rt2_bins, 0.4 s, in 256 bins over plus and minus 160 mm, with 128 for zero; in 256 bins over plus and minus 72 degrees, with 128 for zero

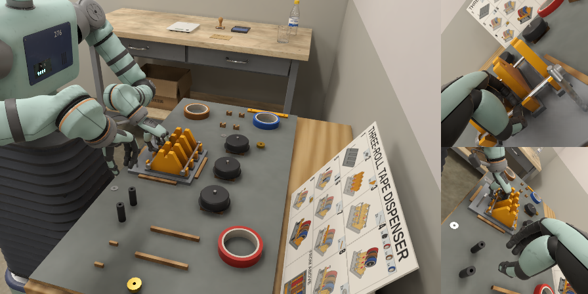R 435 -248 170, 0 -1 -100, 31 95 -1, 22, tips 12 22 105, 20 56 105, 5 56 105. L 414 2 41, 16 -2 -99, -99 -3 -16, 0, tips 15 -30 90, 16 -45 92, 5 -37 53. Base. Camera 775 -786 621, -18 82 -54, 97 25 5

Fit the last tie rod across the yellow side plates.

0 128 128 128 128 128 128 188 128 128 128 128 128 128 128 128 128 128 128 128 128 128 128 243 128 132 128 128 124 128 128 128 128 128 128 128
